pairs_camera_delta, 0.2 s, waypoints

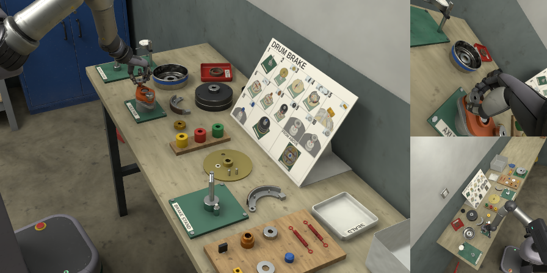R -232 -200 1643, -1 81 59, 87 -28 40, 20, tips 12 22 104, 20 54 105, 5 55 105, -9 36 47. Base. Camera 898, 0 -81 -59

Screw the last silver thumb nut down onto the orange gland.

position x=+0 y=-1 z=+0 rotation rx=-0.4 ry=+32.3 rz=+22.7 grip=-15 thumb thumb_x=+4 thumb_y=+18 thumb_z=-6 index index_x=-1 index_y=-9 index_z=-3 middle middle_x=+0 middle_y=-6 middle_z=-2 ring ring_x=+0 ring_y=+0 ring_z=+0 | base forward=+0 left=+0 turn_left=+0.0
